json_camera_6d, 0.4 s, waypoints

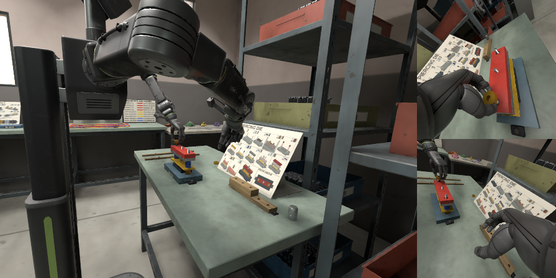R 52 20 703, -37 87 33, 44 -14 88, 40, tips 12 13 105, 20 65 106, 5 66 106, -8 34 55, -17 33 50. L -173 7 1094, -5 98 18, -86 -13 49, 25, tips 14 -20 104, 21 -57 105, 5 -58 105, -8 -36 47, -18 -35 42. Base. Camera 372, 4 -98 -18
{"right": {"position": [0.052, 0.020, 0.703], "rotation": [-0.818, -0.469, 0.333, 0.443, -0.144, 0.885], "gripper": 0.040, "thumb": [0.012, 0.013, 0.105], "index": [0.020, 0.065, 0.106], "middle": [0.005, 0.066, 0.106], "ring": [-0.008, 0.034, 0.055], "little": [-0.017, 0.033, 0.050]}, "left": {"position": [-0.173, 0.007, 1.094], "rotation": [-0.504, 0.129, -0.854, -0.863, -0.128, 0.490], "gripper": 0.025, "thumb": [0.014, -0.020, 0.104], "index": [0.021, -0.057, 0.105], "middle": [0.005, -0.058, 0.105], "ring": [-0.008, -0.036, 0.047], "little": [-0.018, -0.035, 0.042]}, "base": [0.000, 0.000, 0.000]}

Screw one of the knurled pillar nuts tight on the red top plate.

{"right": {"position": [0.052, 0.020, 0.703], "rotation": [-0.818, -0.470, 0.333, 0.443, -0.145, 0.885], "gripper": 0.040, "thumb": [0.013, 0.012, 0.105], "index": [0.020, 0.065, 0.106], "middle": [0.005, 0.066, 0.106], "ring": [-0.008, 0.034, 0.055], "little": [-0.017, 0.033, 0.050]}, "left": {"position": [-0.173, 0.016, 1.095], "rotation": [-0.503, 0.132, -0.854, -0.863, -0.118, 0.491], "gripper": 0.011, "thumb": [0.015, -0.031, 0.102], "index": [0.019, -0.052, 0.104], "middle": [0.005, -0.053, 0.103], "ring": [-0.008, -0.036, 0.047], "little": [-0.018, -0.035, 0.043]}, "base": [0.000, 0.000, 0.001]}
